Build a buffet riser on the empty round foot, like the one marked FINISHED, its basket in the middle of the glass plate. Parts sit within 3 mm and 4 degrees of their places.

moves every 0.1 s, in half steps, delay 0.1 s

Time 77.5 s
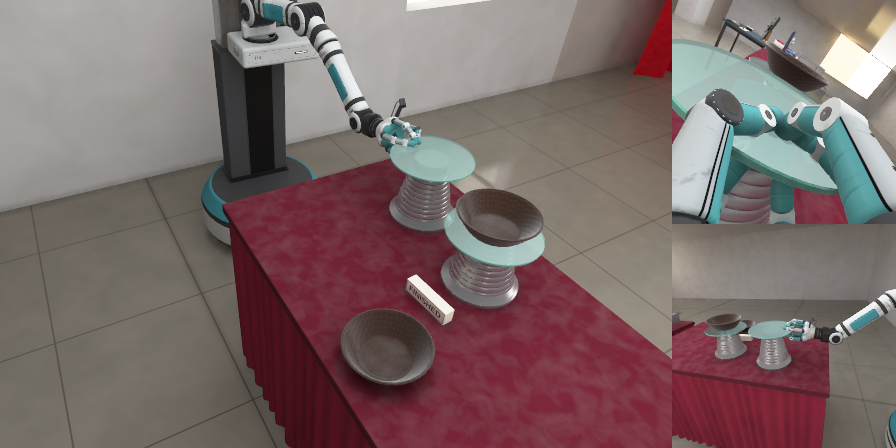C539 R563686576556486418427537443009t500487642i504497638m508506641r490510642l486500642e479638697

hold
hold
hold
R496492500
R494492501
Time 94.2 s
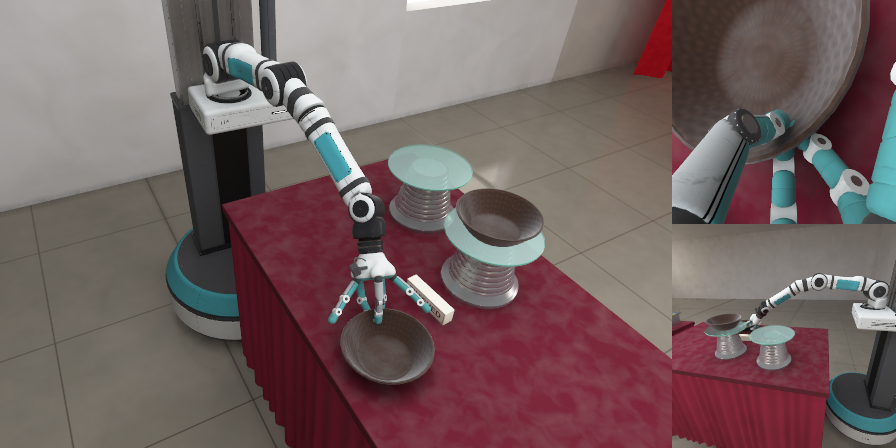C539 R532726447513574434486567573001t500494646i607465634m506508647r494508646l393465634e470638565

Rt500530475i494502505m484477479r517476478l506502505
Ri494502504l506502504
Ri494502504l507502504
Ri495501503l506502504
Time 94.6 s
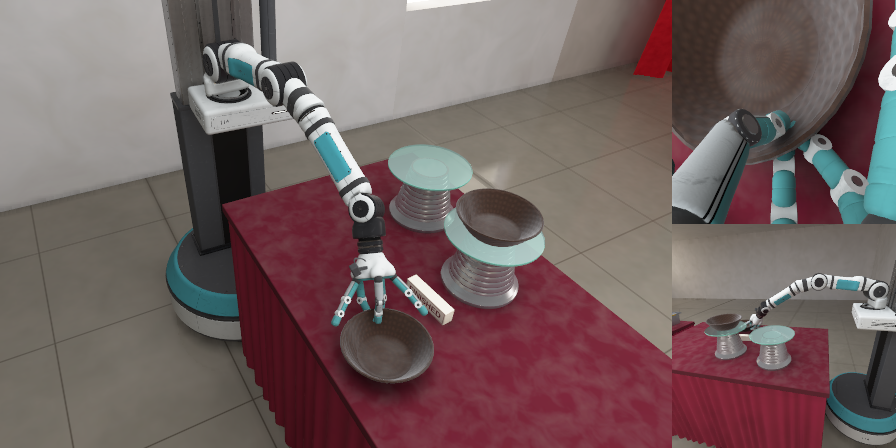C539 R532726447513574434486567573001t500494646i600468639m506508646r494508646l400468639e470638565

Ri494501503l507502504
R496484502
R496464502i496501502
R500440509i496502502l503501501
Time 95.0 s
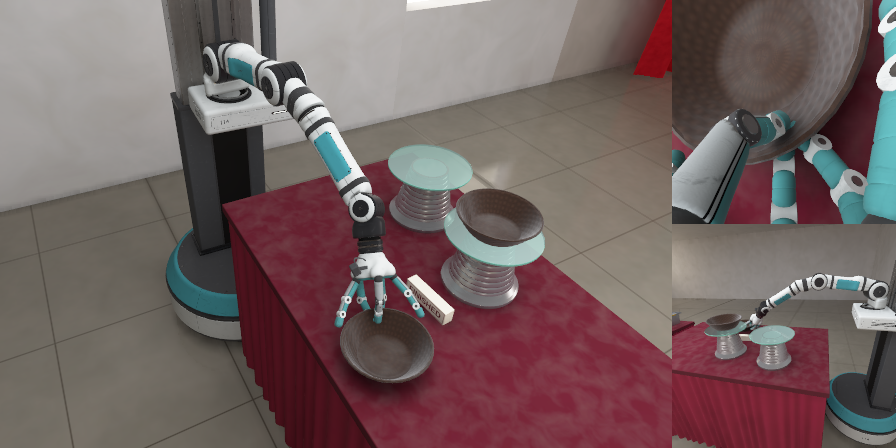C539 R532723447513574434487567573001t500494646i594469643m506508646r494508646l407470644e469635565

R501424526498498501500
R505412540498496501500i496501502l503501501
R506408552500494500500
R508408560500494500500
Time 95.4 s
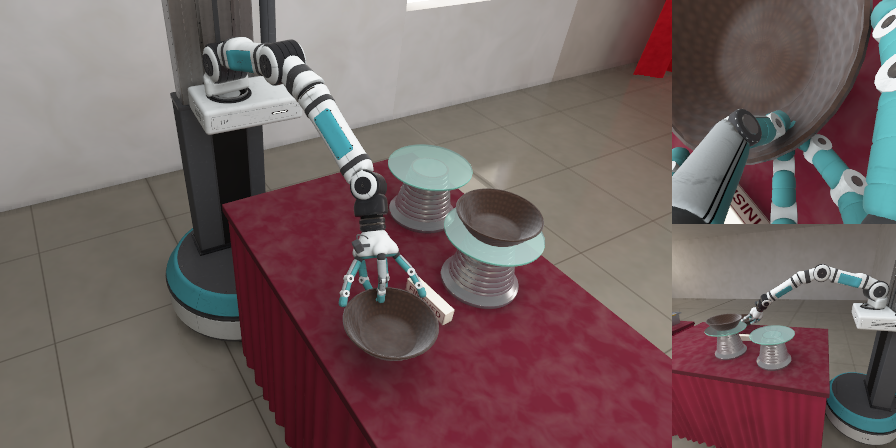C539 R533705455515574434484568572001t500494646i589471645m506508646r494508646l411471645e468617571

R509408562500494500500
R511410566498494501500t500530476r516475477
R510412570498494501500
R511418576499492498500
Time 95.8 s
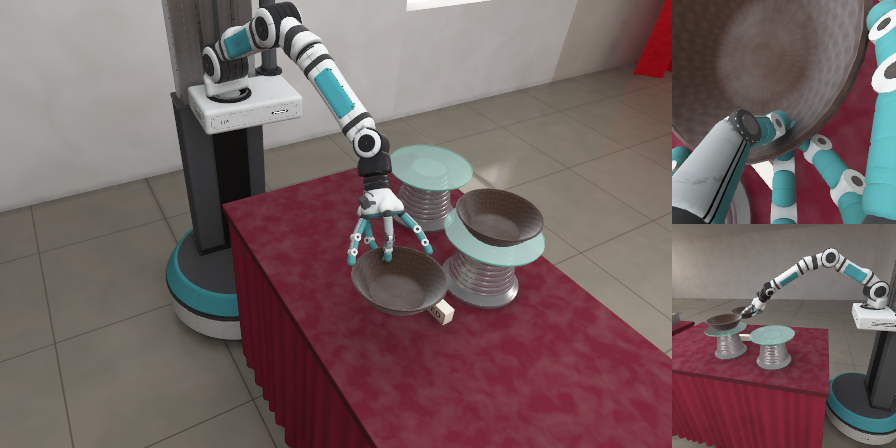C539 R536688467517573434481569570001t500494646i589471645m506508646r494508646l411471645e464599582

R514426582499492498500
R514440588500490500500
R516454596500488500500
R517470603500488500500
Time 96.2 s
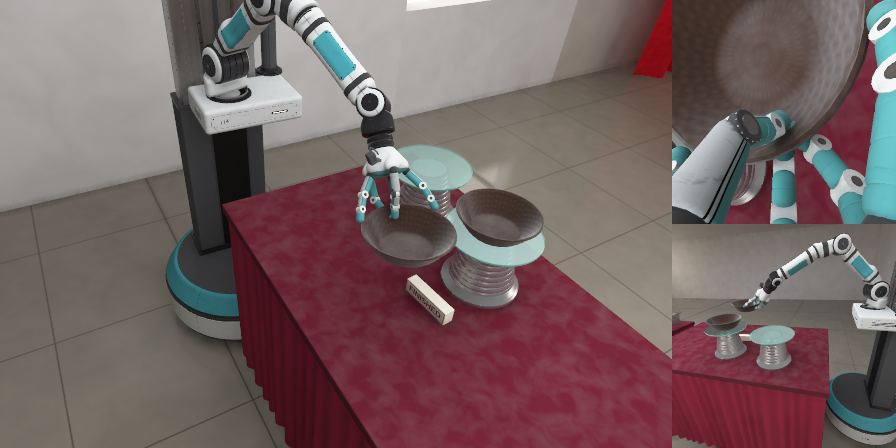C539 R540672489523572435476569568001t500494646i589471645m506508646r494508646l411471645e459585596

R518486606497488499500
R519496608497486499500
R519498608500484500500
R519498608500484500500
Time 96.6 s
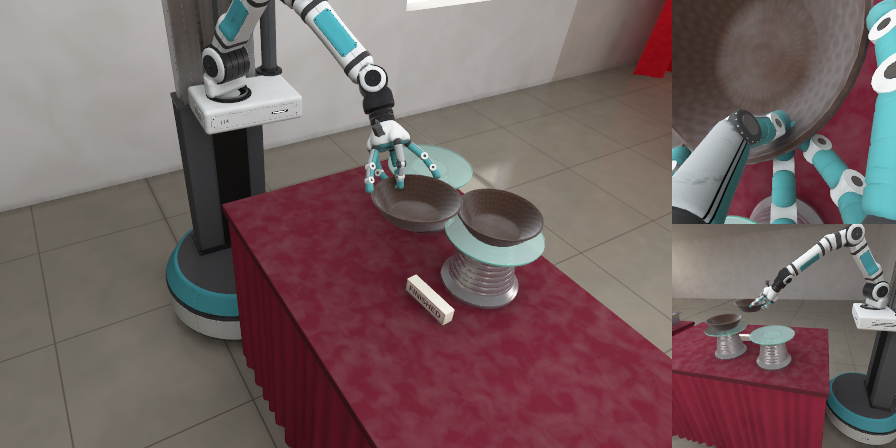C539 R545671512530571437469570564001t500494646i589471645m506508646r494508646l411471645e455577608

R519498608499484498500
R516498607499484498500
R516498607500484500500
R519500608500482500500
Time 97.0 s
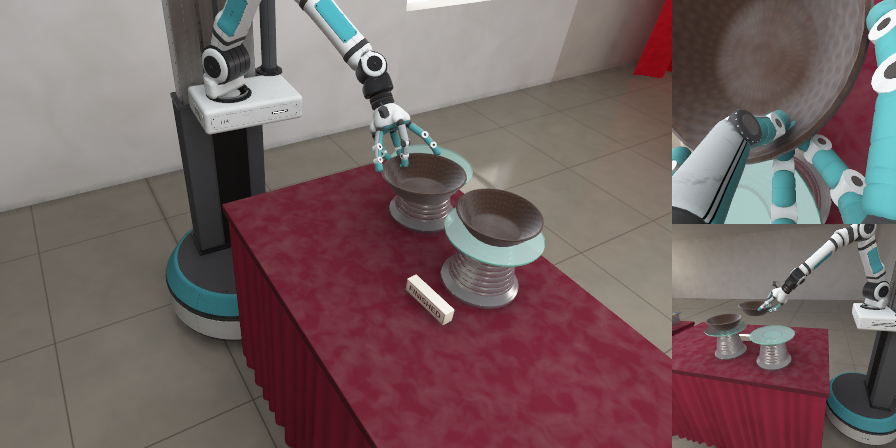C539 R549671536538571440462571560001t500494646i589471645m506508646r494508646l411471645e451572617

R519500608499482498500m485477479r516475476
R518498606499482498500
R518498606500480500500
R516504601500480500500
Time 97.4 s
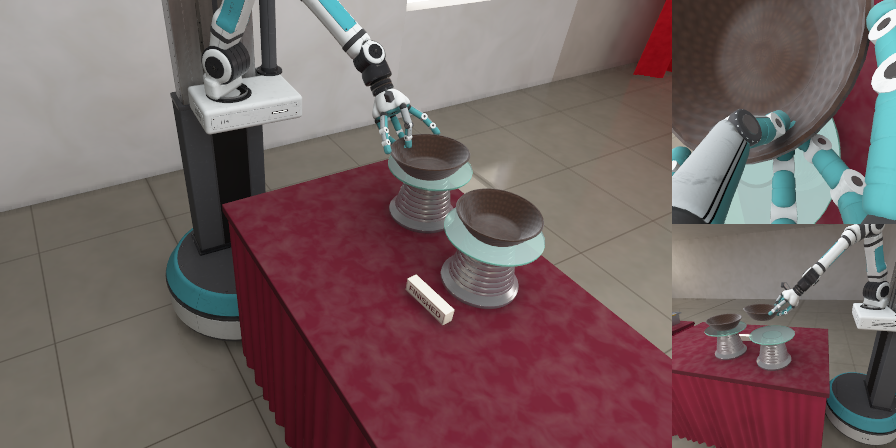C539 R554671557545570445455571554001t500494646i589471645m506508646r494508646l411471645e447570625

R514512588501484497500
R511520566501488497500
R506528541500492500500
R501524522500494500500
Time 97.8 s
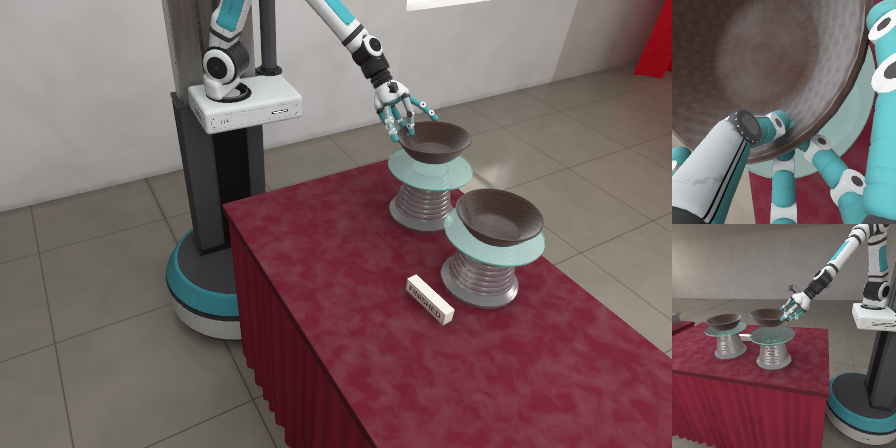C539 R557675575551570450450571549001t500494646i589471645m506508646r494508646l411471645e447569628

R500510509
hold
hold
hold
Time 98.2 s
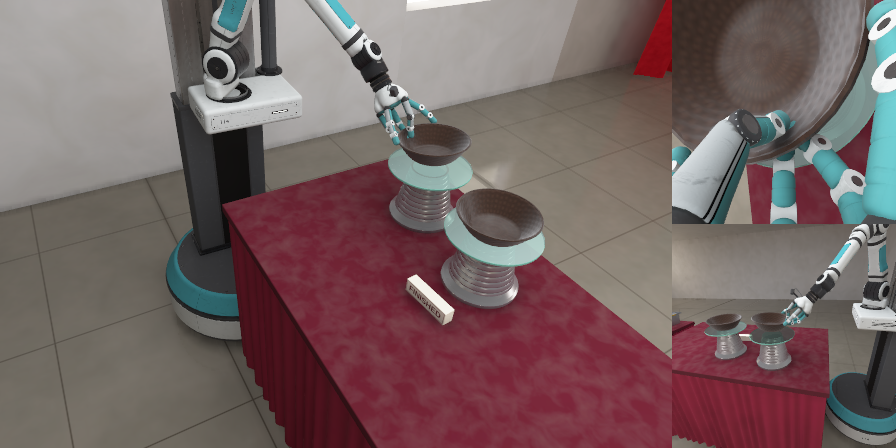C539 R558678577552570451448571548001t500494646i589471645m506508646r494508646l411471645e448570628

hold
R497496499
hold
R497496499m486477480r516474476
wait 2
R499504498504502505500
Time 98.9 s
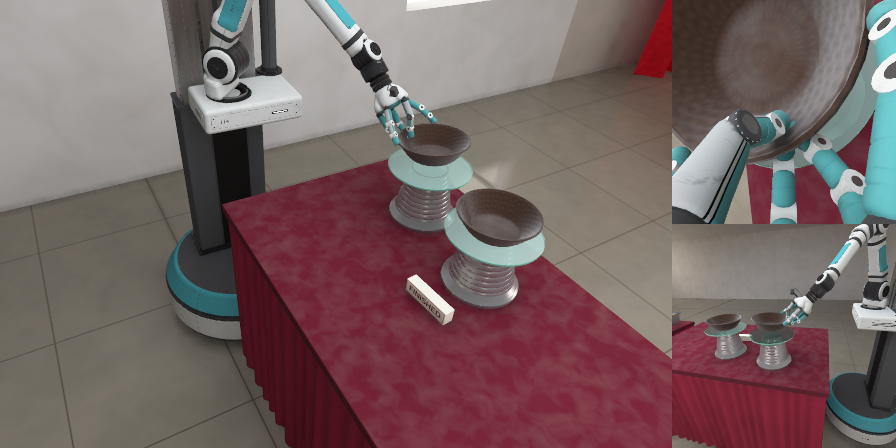C539 R557678576552571452448571548001t500494646i589471645m506508646r494508646l411471645e448570628

R502510499508502507500
R503516501508500507500
R501516502505500506500
R498516501
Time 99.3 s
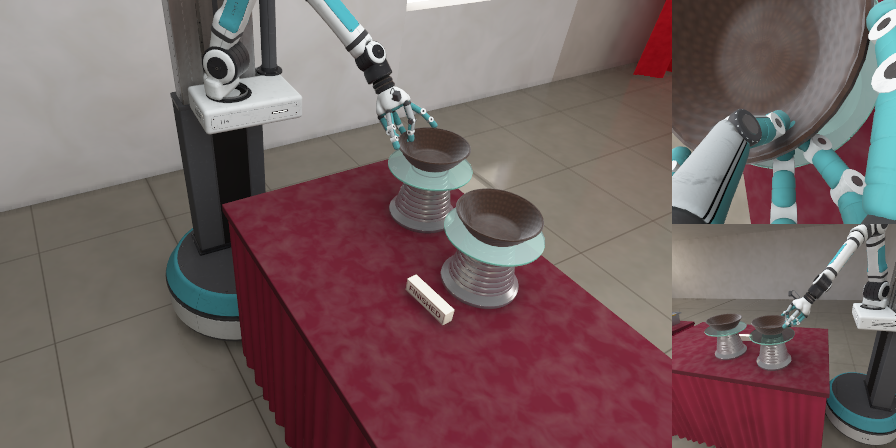C539 R558681576547576455445565552001t500494646i589471645m506508646r494508646l411471645e451571627

R498512501
R496506502
hold
hold
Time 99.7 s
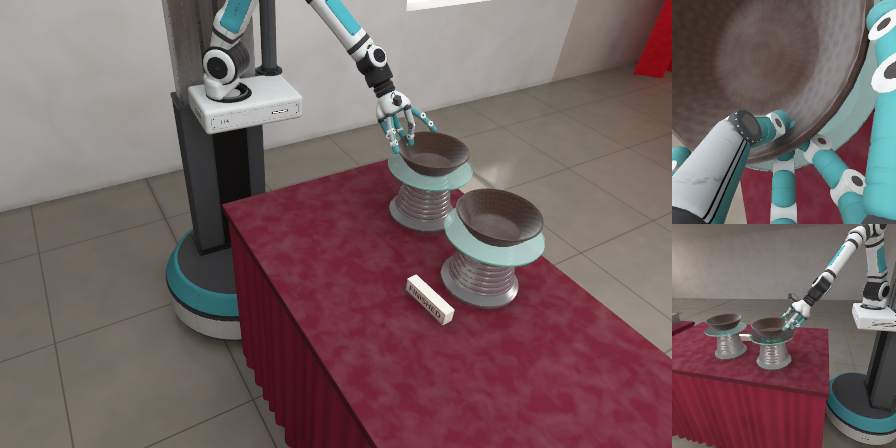C539 R558683576547576455445565552001t500494646i589471645m506508646r494508646l411471645e452572626

hold
R498498501500500500500t500523484m489482486r513479483
Rt500508495m496493496r505492495
Rt500499500m500501500r500501500
R497498499r500501500
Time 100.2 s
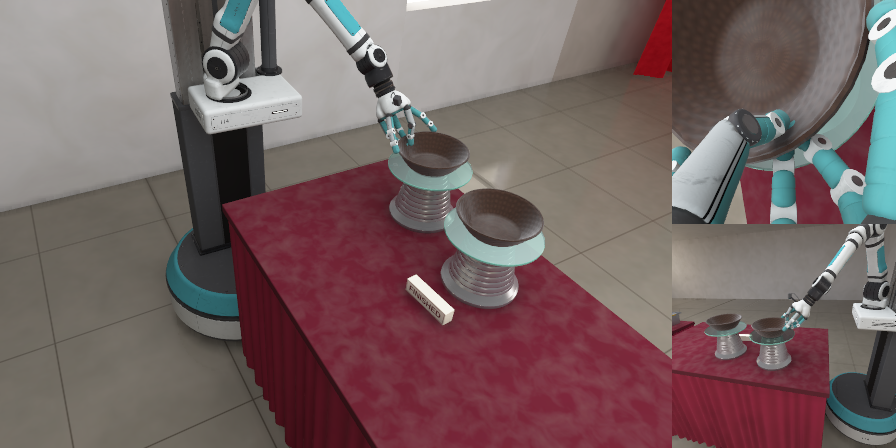C539 R558683576547576455445565552002t500493647i589471645m506508647r494508646l411471645e452572626

Rt500500499m500501499r500501499
Rt500500499m500500499r500500499
Rt500498499m502502499r499502499
Rt500492499i508498496m504505500r497505500l492497496
Rt500488499i513496492m505507500r495507500l487496493
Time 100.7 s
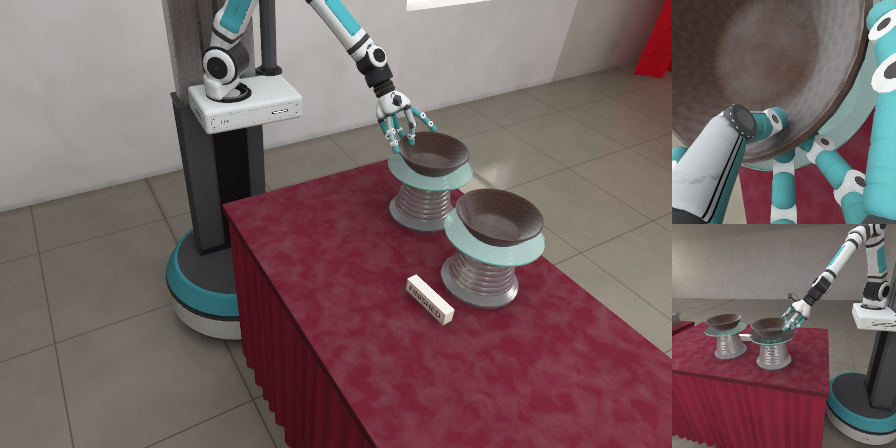C539 R558683576547576455445565552008t500490646i589471645m508510646r492510646l411471645e452572626

Rt500492500i516495490m503505501l487496492
Ri513496491r498503501l487496491
Ri510497492r500500501l489496492
Ri508498494l492497494
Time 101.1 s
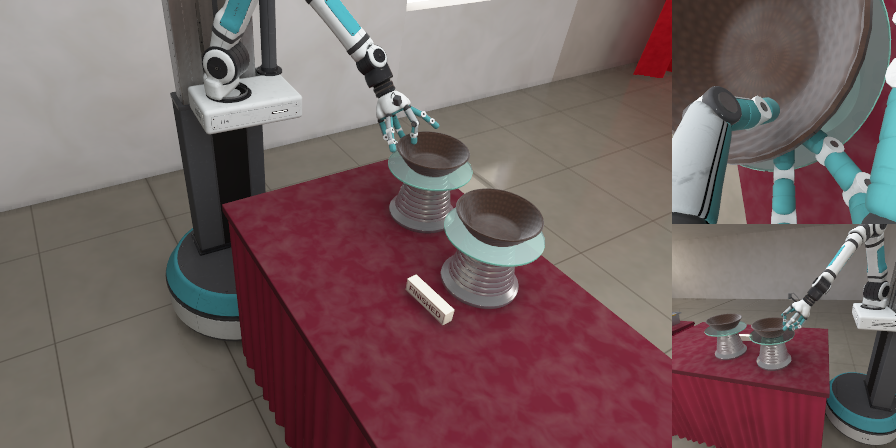C539 R558683576547576455445565552023t500480646i607465634m511516647r488516647l392465634e452572626

Rl495498496
Ri503499497
hold
hold
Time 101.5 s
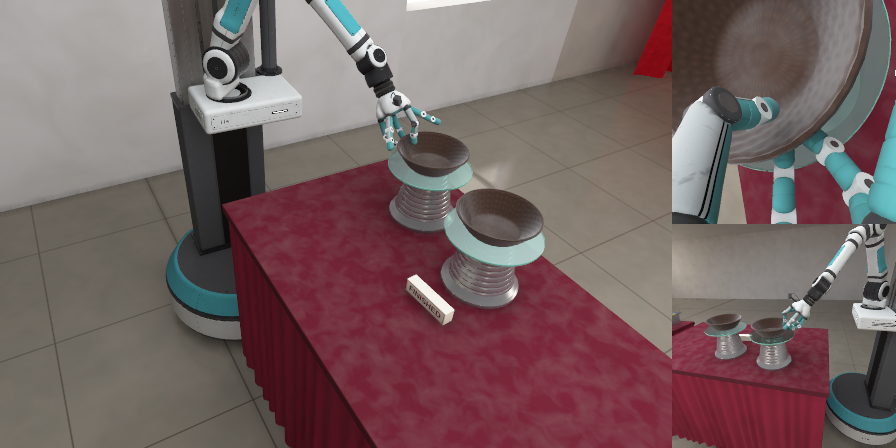C539 R558683576547576455445565552023t500480646i612464629m512516647r489515647l389464631e452572626

Rl498500498
hold
Rl498499498
Rl497499497
R496494502t500498501m501501500r499502500l498499498
R489482510t500495501m503504500r497505500
R480470518t500492500m505507500r495507500
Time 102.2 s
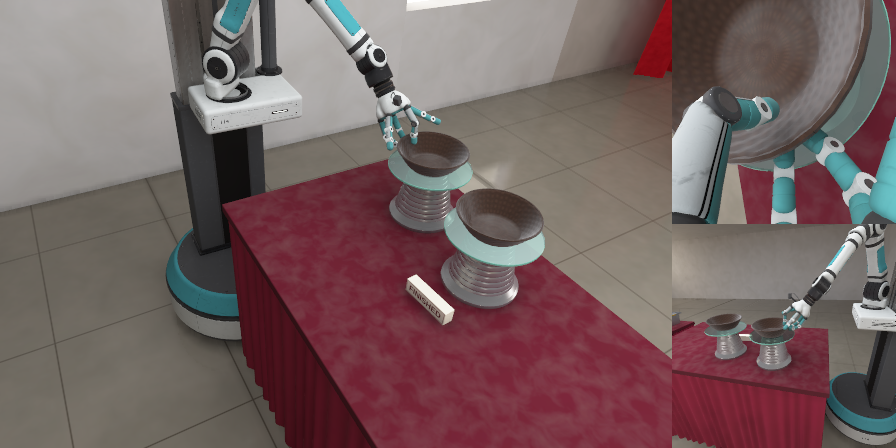C539 R558683576547576455445565552024t500479647i612464629m512516647r488516647l388464630e451571627

R471456527t500493500r495506500
R463446530
R454440528500498500500
R446438527
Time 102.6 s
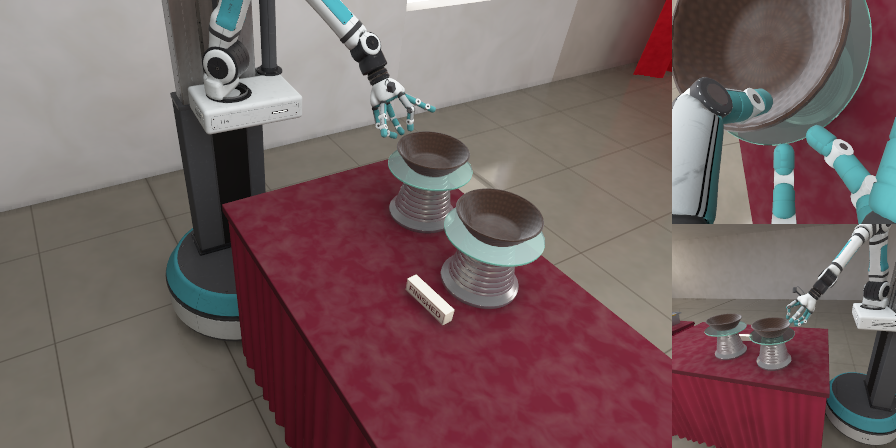C539 R550671583547576455445565552040t500471647i612464629m516523647r483523647l387463629e438567631

R446444521
R449454515
R460464510501502502500
R472472506
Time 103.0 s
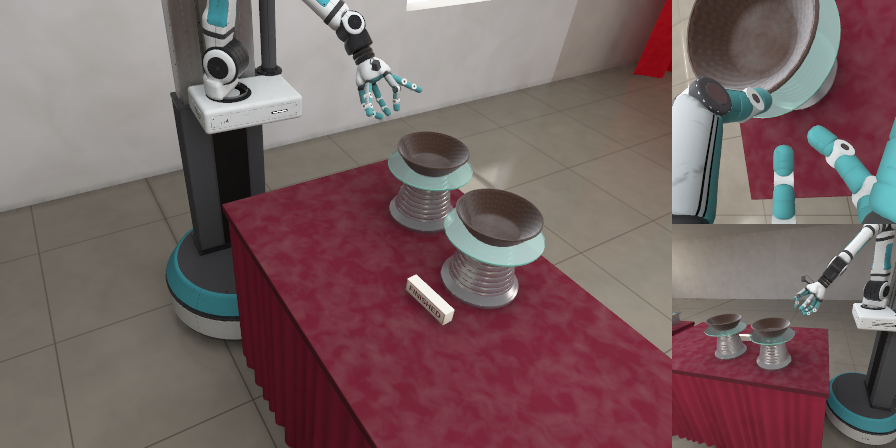C539 R540662586548576455444565552041t500471647i613464629m517523647r483523647l387463629e423565635

R484486503
hold
hold
hold
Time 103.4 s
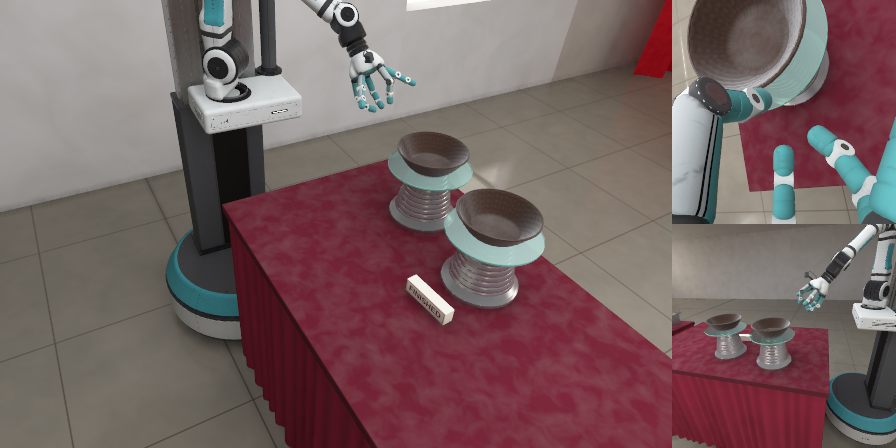C539 R538659587547576455444565552041t500471647i613464629m517523647r483523647l387463629e420565636

hold
hold
hold
hold
